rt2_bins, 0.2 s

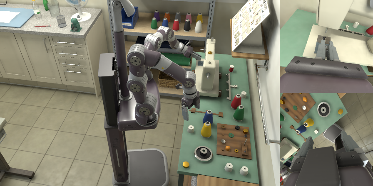R 298 -247 332, 13 -3 -99, -70 -71 -7, 94. L 521 541 118, 86 -26 -45, -27 -96 4, 13. Base. Camera 20 -1271 1418, 1 74 -67, 100 -5 -4

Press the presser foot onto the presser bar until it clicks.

0 128 128 128 128 128 128 0 129 129 120 135 129 129 254 128 128 128
